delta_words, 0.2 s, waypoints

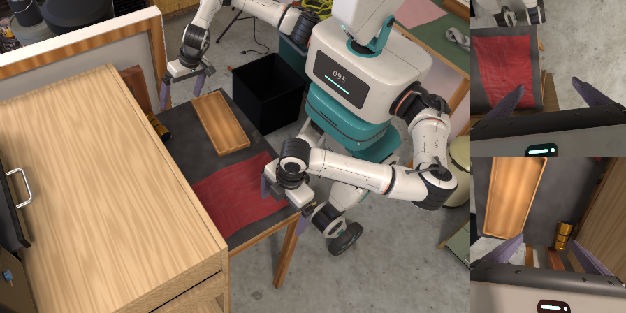R -180 923 919, -27 96 0, -74 -21 -64, 128. L 132 911 482, 0 100 0, 60 0 -80, 128. Base. Camera 1064, 0 81 59, 100 -1 0

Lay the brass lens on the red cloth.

R left 7 up 7 near 3 cw 3 tipleft 2 L right 0 B500500500
